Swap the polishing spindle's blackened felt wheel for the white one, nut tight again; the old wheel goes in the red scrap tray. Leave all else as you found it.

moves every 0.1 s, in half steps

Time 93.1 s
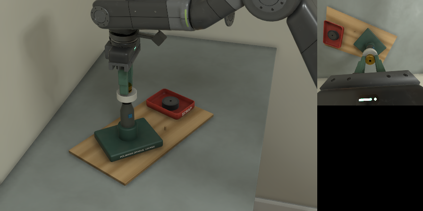C534 R481661514500600500466500406027e552574461

R502500498500624500500
R502500498500624500500
R502500498500624500500
R502500498500622500500
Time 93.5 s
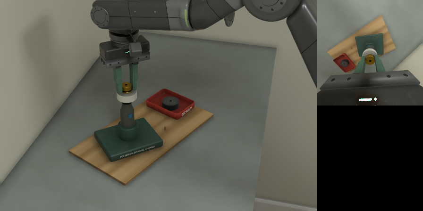C534 R481661514500600500405500469027e552574461

R502500498500622500500
R502500498500624500500
R502500498500624500500
R502500498500622500500
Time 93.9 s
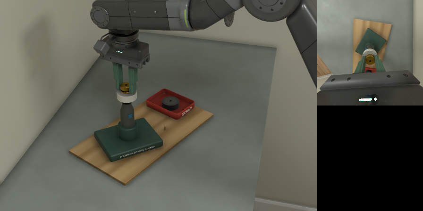C534 R481661514500600500417500555027e552574461

R502500498500622500500
R502500498500624500500
R502500498500624500500
R502500498500616500510
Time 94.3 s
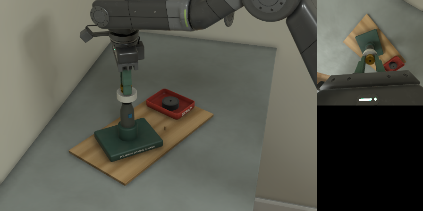C534 R481661514500600500480500598027e552574461

R502500498500576500508
R502500498500524500500
R502500498500456500500
R502498498500404500500
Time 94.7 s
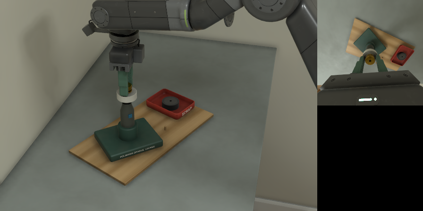C534 R481661514500600500511500599035e552574461

R502496498500382500500
R500496498500378500500
R500498498500376500500
R502498498500376500500
